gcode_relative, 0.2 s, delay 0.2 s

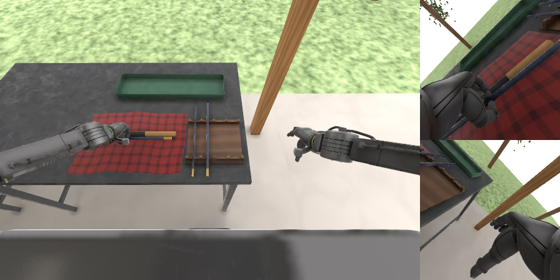R 425 -296 111, 0 0 -100, 100 1 0, 81, tips 13 -10 103, 18 89 104, 3 90 105, -11 90 102, -24 88 86. L 492 331 48, 0 0 -100, -100 -3 0, 2, tips 15 -28 90, 16 -47 91, 5 -38 54, -9 -35 48, -18 -34 44. Base. Head 0 59. Camera 121 0 663, 51 0 -86, 0 -100 0

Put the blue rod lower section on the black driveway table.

T2 G91 G1 X-0.6 Y0.1 Z-11.1 A0.0 B0.0 C0.3 S0.0
